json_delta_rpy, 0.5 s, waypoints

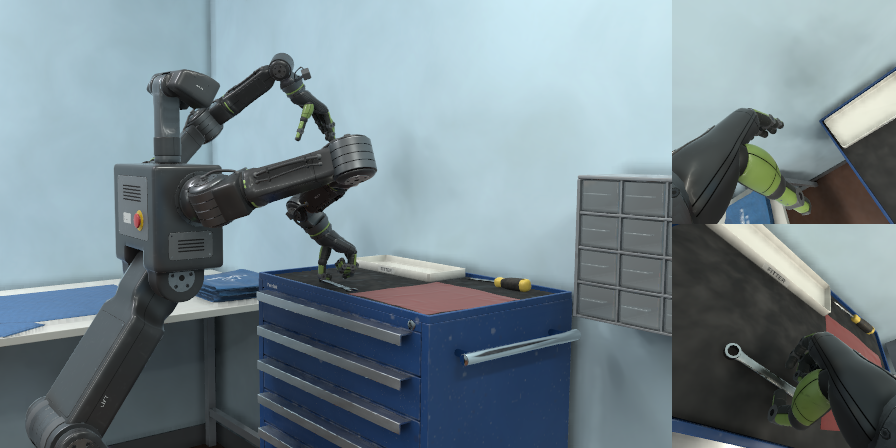R 393 -178 13, -2 -1 -100, 99 -10 -2, 18, tips 17 24 107, 17 70 107, 6 43 74, -10 40 66, -22 39 60. L 525 126 378, 0 0 -100, -100 0 0, 96, tips 15 12 123, 21 -106 124, 4 -106 125, -13 -107 122, -28 -104 102. Base. Camera -670 -1723 343, 56 82 -10, 82 -57 0

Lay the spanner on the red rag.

{"right": {"position": {"x": -0.4, "y": 0.5, "z": -21.0}, "thumb": {"thumb_x": -0.8, "thumb_y": -0.8, "thumb_z": -0.2}, "index": {"index_x": -0.1, "index_y": 0.1, "index_z": 0.0}, "middle": {"middle_x": -0.3, "middle_y": 0.1, "middle_z": 0.5}, "ring": {"ring_x": 0.0, "ring_y": -0.4, "ring_z": -0.6}, "little": {"little_x": 0.2, "little_y": 0.0, "little_z": 0.7}}, "left": {"position": {"x": 0.2, "y": -0.1, "z": -0.1}}, "base": {"forward": -0.1, "left": 0.0, "turn_left": 0.0}}
